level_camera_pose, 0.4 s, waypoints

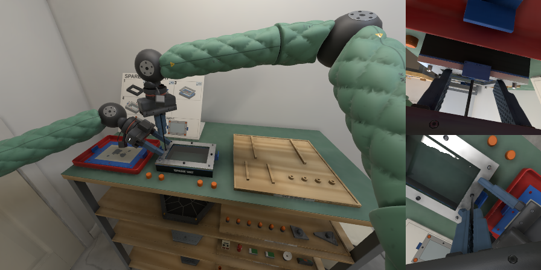R -145 256 457, 0 100 -1, -81 0 -59, 3. L -146 324 454, 82 56 -13, 16 0 99, 60. Base. Camera 378, 0 51 86, 100 0 0
R464564364500600499419500441003 L463581363582556487516500599060 B500500500

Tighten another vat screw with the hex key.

R464565364500600499419500441000 L464583363581557487516500599060
